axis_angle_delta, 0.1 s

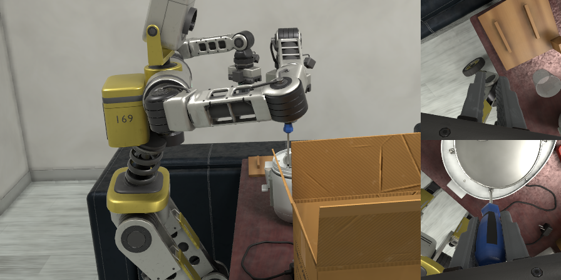R 365 -66 321, -2 3 -100, 78 -63 -3, 24. L 290 390 243, -1 0 -100, 69 -73 0, 15. Base. Camera 128 -1618 817, 1 94 -33, 100 -4 -7

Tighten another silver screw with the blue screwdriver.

right position: -0.1 0.2 -0.5; rotation: -0.18 -0.09 -0.98 5.2; gripper: 0.0
left position: 0.0 0.0 0.0
base: 0.0 0.0 0.0
